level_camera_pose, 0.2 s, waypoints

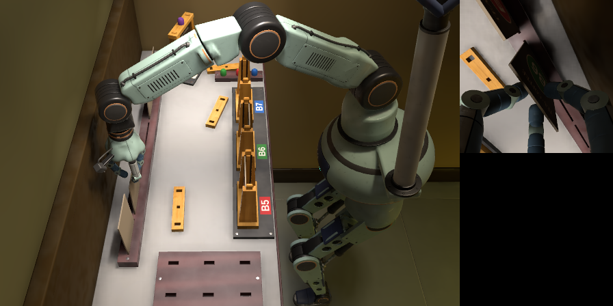R -259 956 771, 0 100 0, -50 0 87, 21, tips 0 -18 147, 16 9 147, -16 9 147. Base. Camera 1095, 0 75 66, 100 1 0
R435739443500600500450500587021t500500500i500500500m500500500 B500500500

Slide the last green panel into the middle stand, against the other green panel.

R436739443500600500450500587021
